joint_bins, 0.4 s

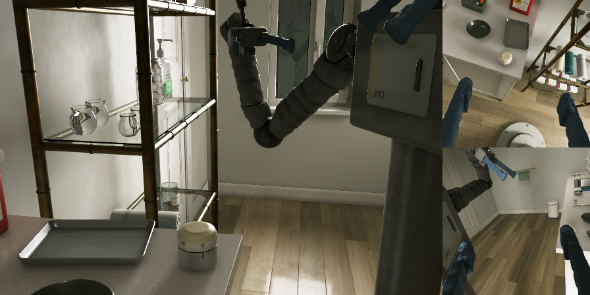R joints 21 33 36 134 -91 117 -51, 309 -227 316, 13 98 -15, 99 -14 -4, 124. L joints 86 65 -24 138 -117 126 9, 360 231 365, 58 -35 -73, -42 -90 10, 124. Camera 776 711 360, -34 -90 -27, -93 36 0

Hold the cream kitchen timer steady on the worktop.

124 124 118 128 121 122 122 181 124 125 122 129 121 125 132 173
